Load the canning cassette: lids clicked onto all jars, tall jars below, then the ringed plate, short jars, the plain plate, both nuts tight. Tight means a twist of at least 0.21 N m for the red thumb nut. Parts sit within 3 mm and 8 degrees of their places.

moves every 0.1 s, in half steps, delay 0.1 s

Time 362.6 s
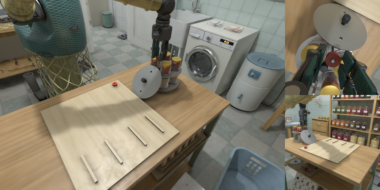C541 R525592435500600500442500582036e412505405

R500498500500600500500
R500500503500594500500e501478517
R500498500500596500500
R498500499500602500500
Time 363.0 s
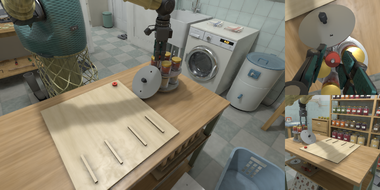C541 R525592436500600500513500599036e412499409

R500498500500604500500
R500500503500604500500
R502500501500606500500
R500500500500606500500
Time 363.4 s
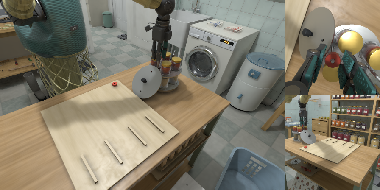C541 R525592435500600500580500560036e413492416

R500498500499606502500
R499498502499606502500e509462549
R500498500500604500500
R500500500500604500500
